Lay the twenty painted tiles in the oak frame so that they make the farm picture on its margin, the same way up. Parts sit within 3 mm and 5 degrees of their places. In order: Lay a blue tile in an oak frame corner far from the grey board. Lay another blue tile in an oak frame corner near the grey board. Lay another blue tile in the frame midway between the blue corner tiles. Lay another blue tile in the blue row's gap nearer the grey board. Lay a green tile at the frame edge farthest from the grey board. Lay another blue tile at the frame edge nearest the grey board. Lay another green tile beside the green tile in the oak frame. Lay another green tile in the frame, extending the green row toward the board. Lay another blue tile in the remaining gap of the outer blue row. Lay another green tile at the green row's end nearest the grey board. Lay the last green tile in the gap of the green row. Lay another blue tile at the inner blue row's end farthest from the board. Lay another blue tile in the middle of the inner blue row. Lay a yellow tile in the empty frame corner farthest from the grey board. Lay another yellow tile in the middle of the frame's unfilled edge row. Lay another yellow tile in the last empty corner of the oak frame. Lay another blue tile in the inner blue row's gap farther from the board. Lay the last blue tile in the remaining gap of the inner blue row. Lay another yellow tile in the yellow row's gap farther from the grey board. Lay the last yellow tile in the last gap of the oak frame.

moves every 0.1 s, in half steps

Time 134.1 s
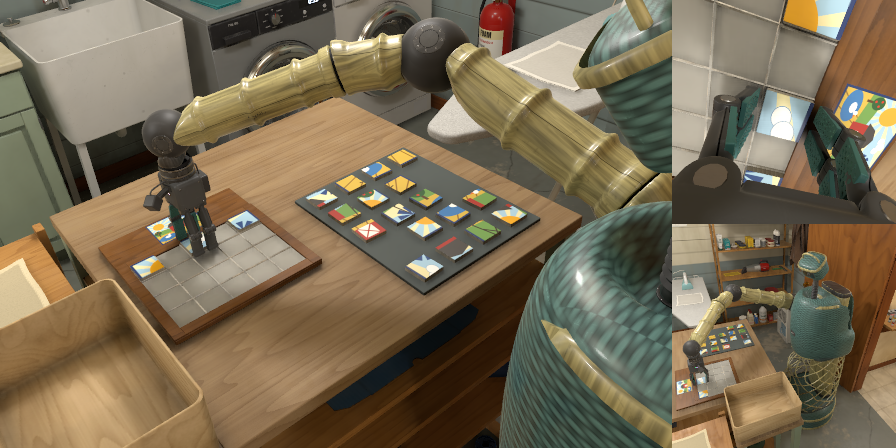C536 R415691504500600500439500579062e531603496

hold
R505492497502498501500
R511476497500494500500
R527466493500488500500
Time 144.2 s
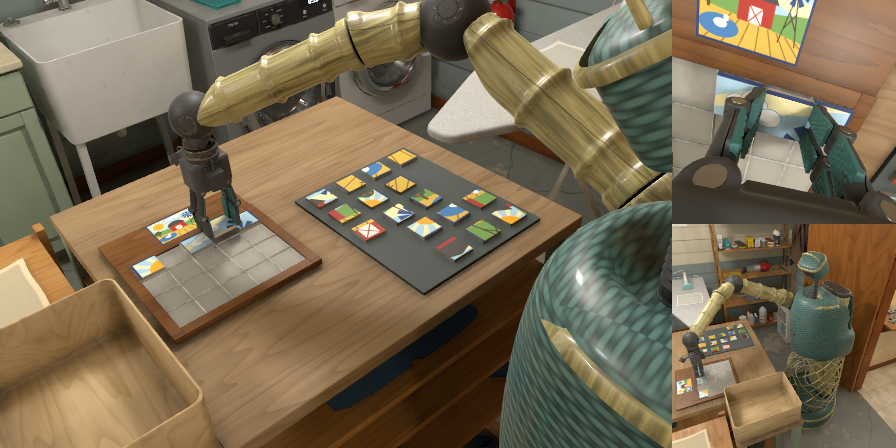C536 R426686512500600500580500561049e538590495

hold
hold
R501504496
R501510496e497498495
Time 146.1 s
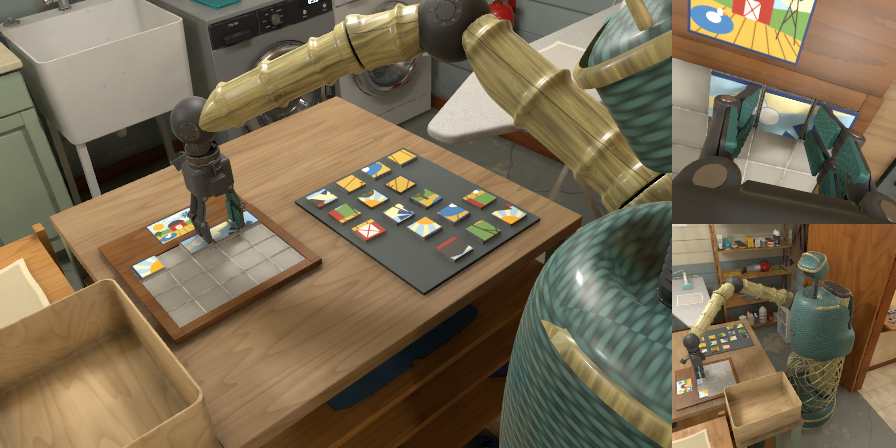C536 R426689512500600500580500561062e538591495

R516474502
R536470506
R556476509
R577484513
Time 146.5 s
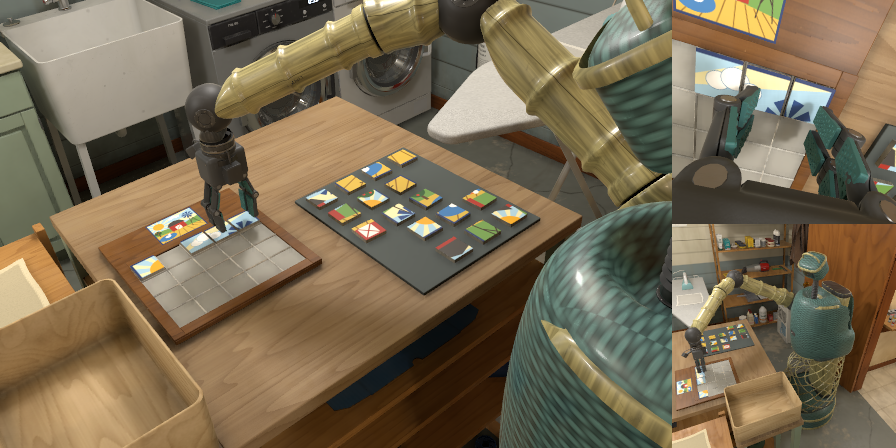C536 R435684513500600500580500561062e545585497

R593490516
R603494516498498499500
R603496518e587464522
R601500518
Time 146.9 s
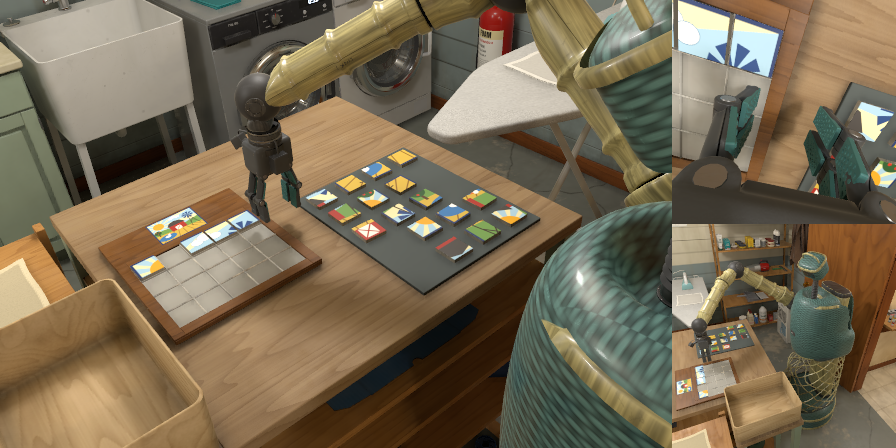C536 R457683517499600500579501561062e564576503

R601500516
R603500518
R602498520501498498500
R603500518
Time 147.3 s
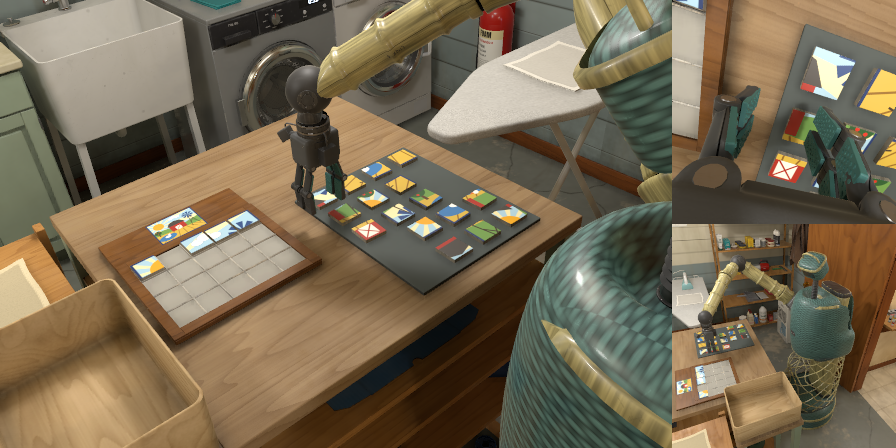C536 R480683521499600500578500562062e584571507

R601498516
R601498518
R599500517
R599500517e589492502
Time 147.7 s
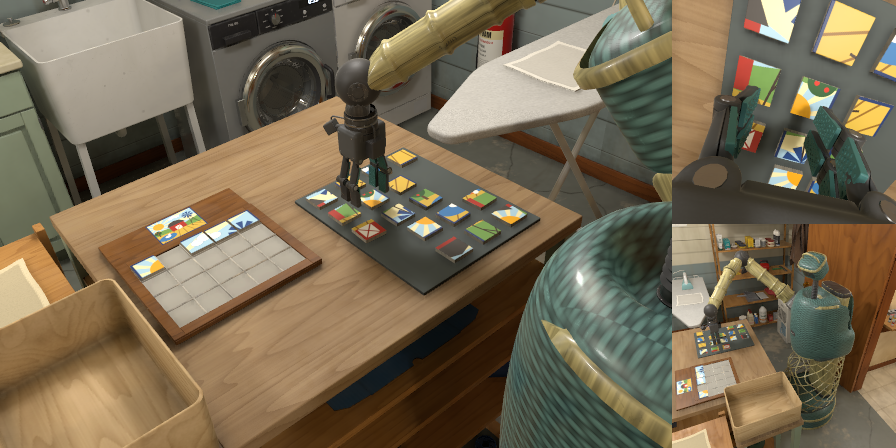C536 R503683525499600500578501562062e605569509

R601500518e592494499
R601506518501498498500e591502501
R598516519e587510501
R581520516e570512501
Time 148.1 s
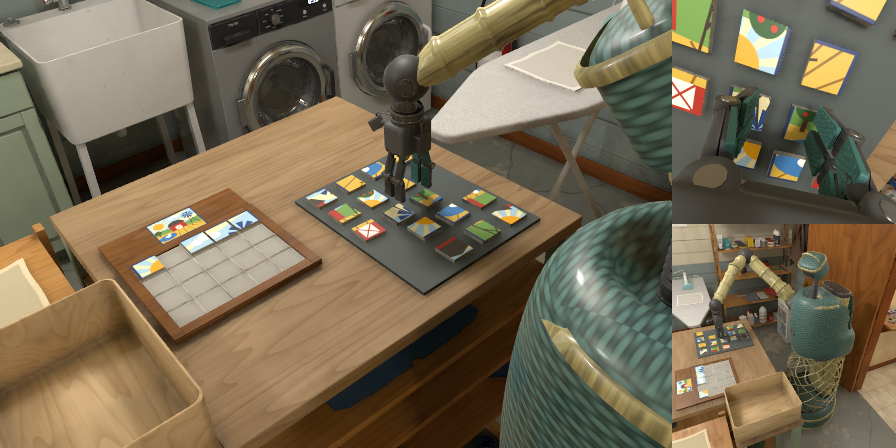C536 R524685529499600500578501563062e626569510

R559520510e549512501
R536516506e527508501
R516508502e510504501
R506504502e502500501
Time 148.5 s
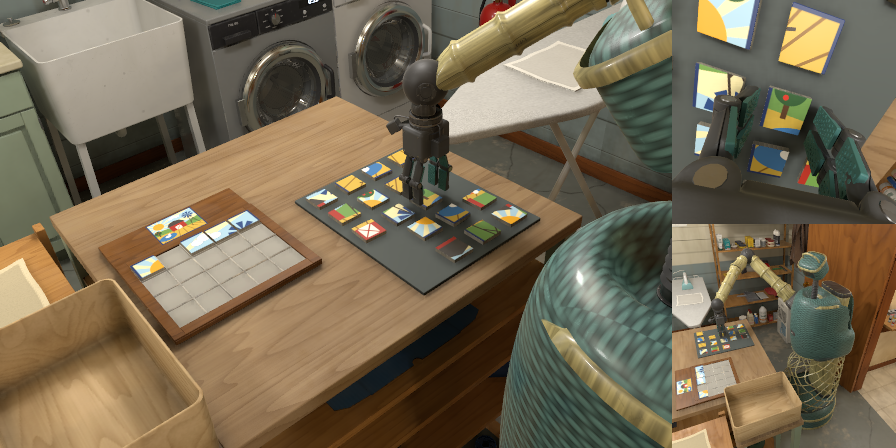C536 R531688530500600500578500563062e634571510

hold
hold
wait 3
R499498498
hold
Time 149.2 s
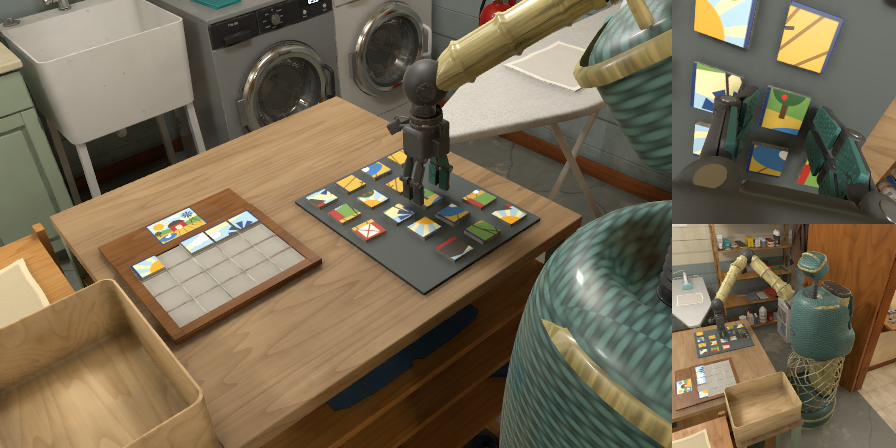C536 R531688530500600500578500563062e634571510

hold
hold
R498510499
R499518498
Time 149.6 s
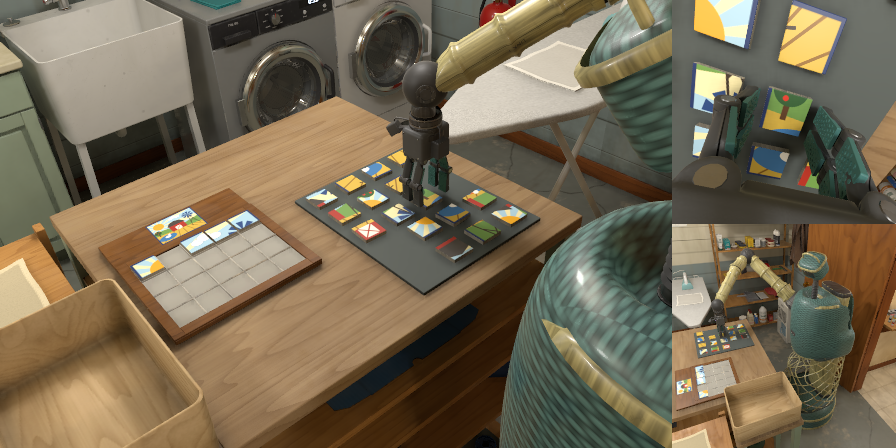C536 R531690530500600500578500563062e634571510

R501518498
R500512500
hold
R498502499
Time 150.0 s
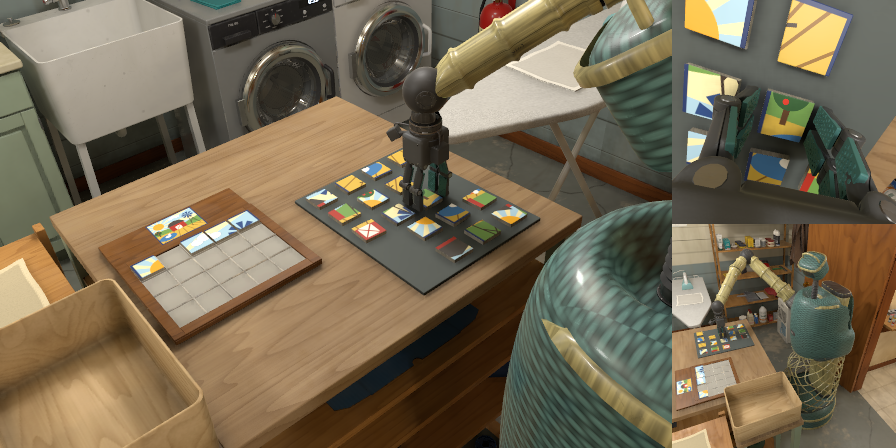C536 R531692530500600500578500563062e632572511

R501500498500498500485
R501500498
hold
hold
R498496499
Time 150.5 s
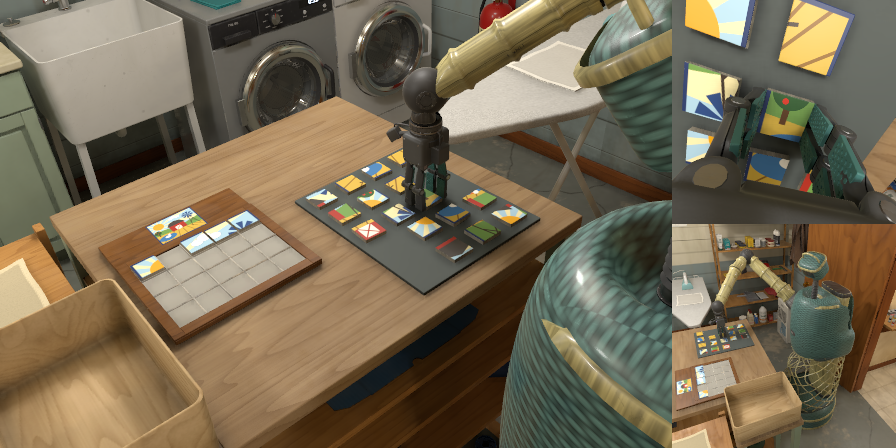C536 R531692529500600500577500564049e633572511

R493480496500502500496
R484462491
R466456480
R448462471
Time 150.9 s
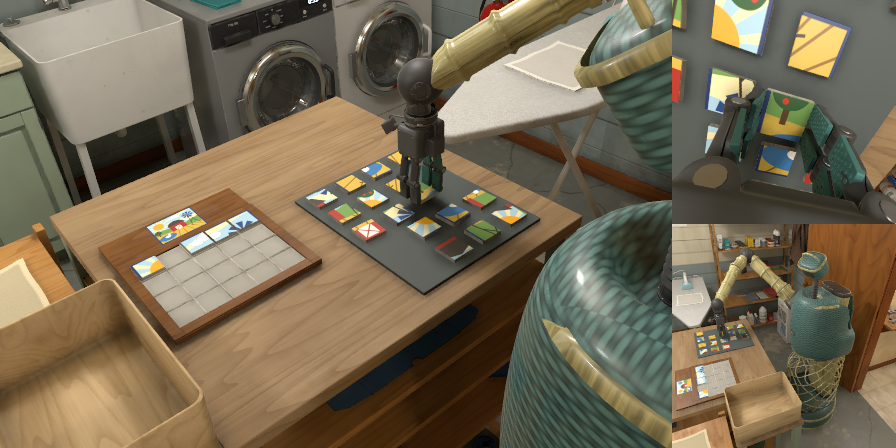C536 R527685527500600500578500563049e631569509

R426474461
R409484454
R402494448
R404498448
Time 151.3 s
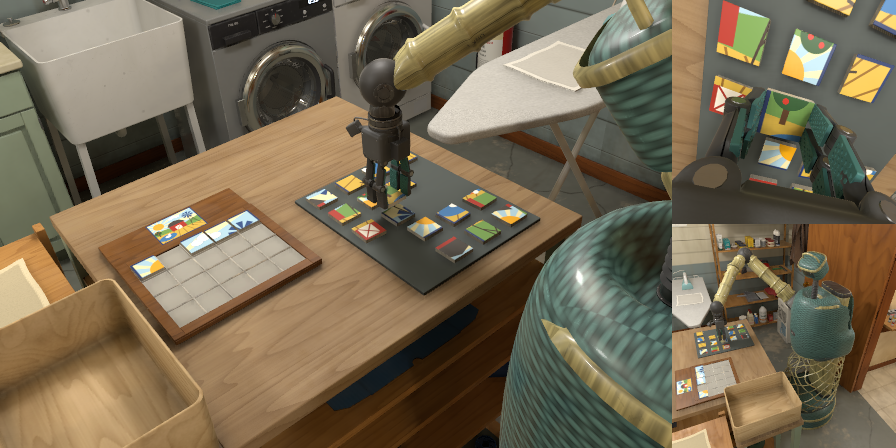C536 R509682518501600500578499563049e613565507

R404500448
R404500448
R404500448499502502500e406498480
R404500450e407498476
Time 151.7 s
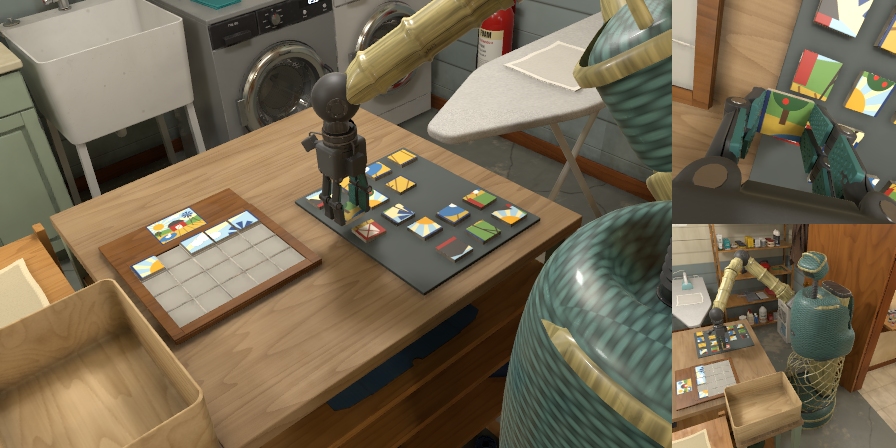C536 R488681506501600500578499562049e592564504

R404500448
R402500448
R404500448
R406498449
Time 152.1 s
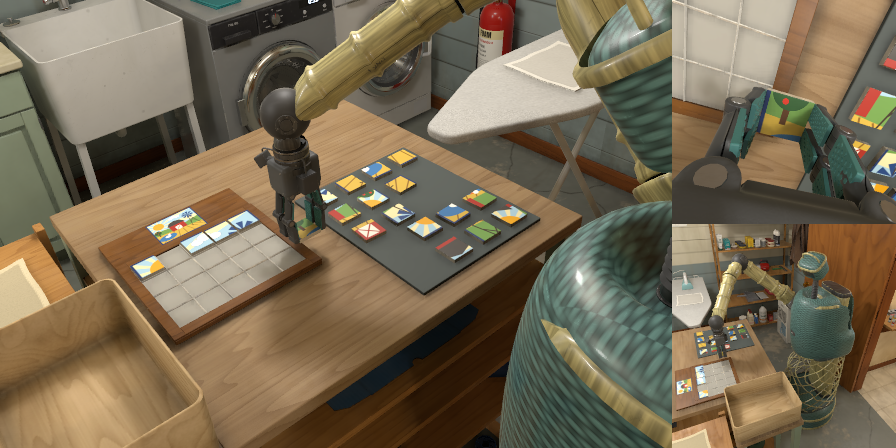C536 R466681495500600500578500562049e571566498

R406500451
R404500450
R404500448e416520460
R404500448499502502500e417520456
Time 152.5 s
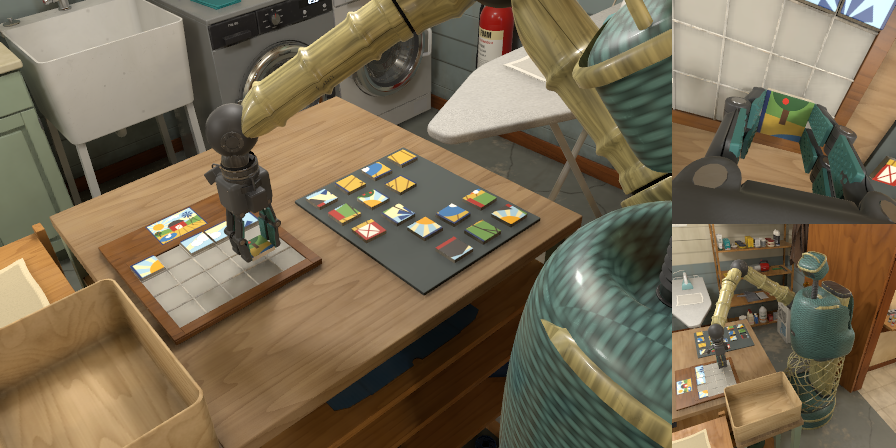C536 R445681484500600500578500562049e552570491

R404500448
R404500450
R406508451
R410516452
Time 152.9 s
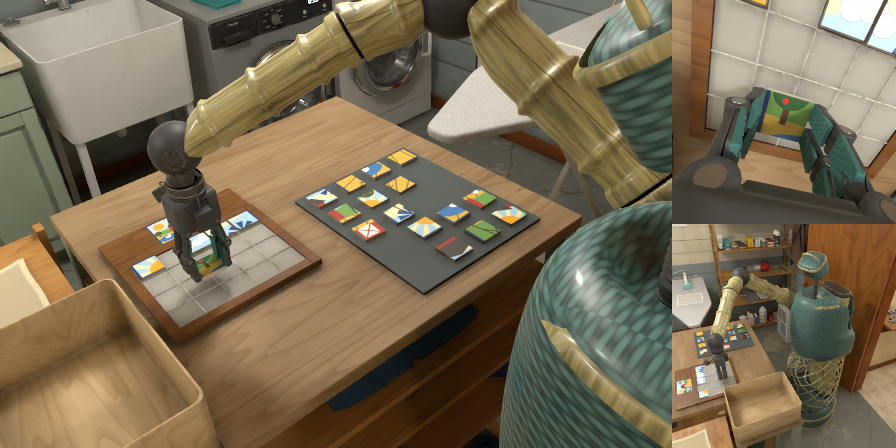C536 R424682473500600499579500561049e534578481

R425520458
R442520469
R467514483
R486508492
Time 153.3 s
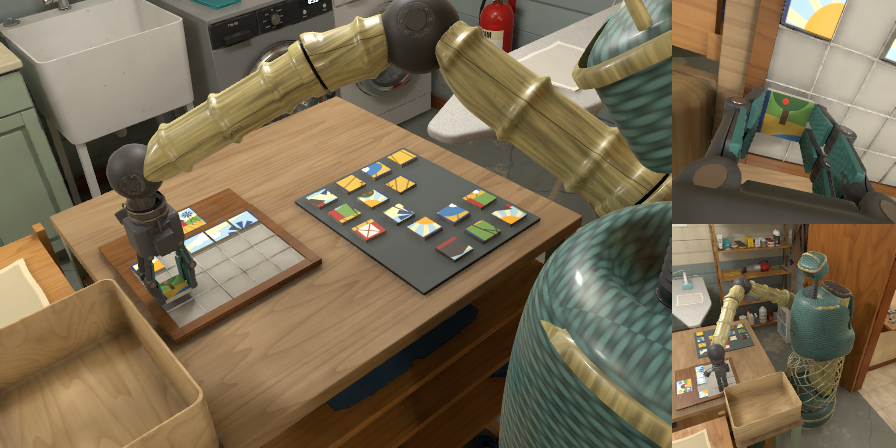C536 R411686465500600500579500561049e523586475

R496502499
hold
hold
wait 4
R501500502
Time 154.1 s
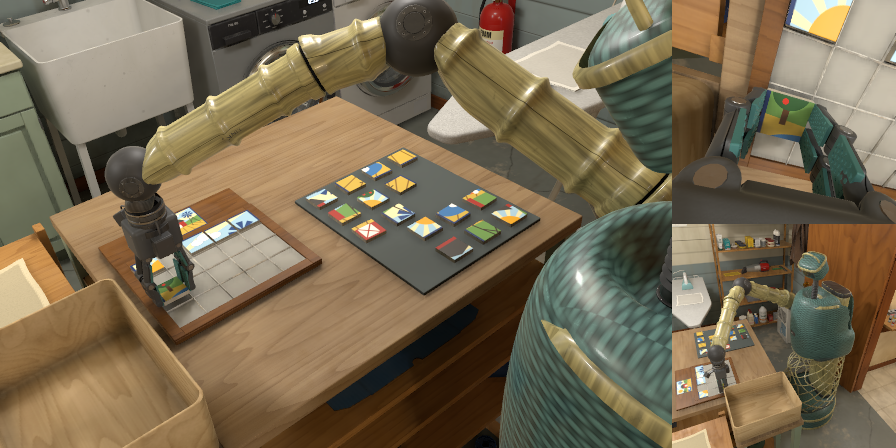C536 R410687465500600500579500561049e522586475

hold
hold
hold
R501504498
R501510498
